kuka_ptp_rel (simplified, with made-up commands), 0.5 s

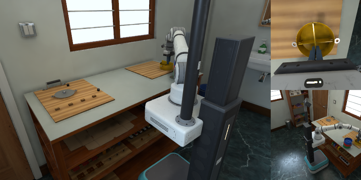R joints 41 64 45 0 71 136, 621 -480 71, 0 0 -100, 7 -100 0, 2. Torso joints 484. Base. Camera -453 713 541, 72 -54 -43, -60 -80 -1

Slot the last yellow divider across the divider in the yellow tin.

PTP_REL {A1 -0.01, A2 0.60, A3 0.56, A4 -0.02, A5 -1.14, A6 -0.49}
GRIP(0.2)
